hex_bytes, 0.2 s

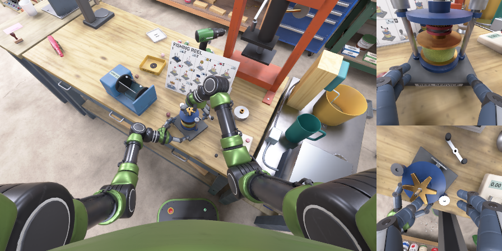R 33 743 446, 0 100 0, 99 0 -14, 66, tips 0 -41 145, 12 42 146, -12 42 147. L -45 868 433, 68 45 58, 62 7 -78, 109, tips 0 63 145, 12 -63 147, -12 -63 146. Base. Camera 1802, 0 89 46, 100 0 0

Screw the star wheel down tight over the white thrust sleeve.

94F7F680080080080075F8008008008008008008008008007FD7FB7FF800800800221800800800800800800800800800800800800
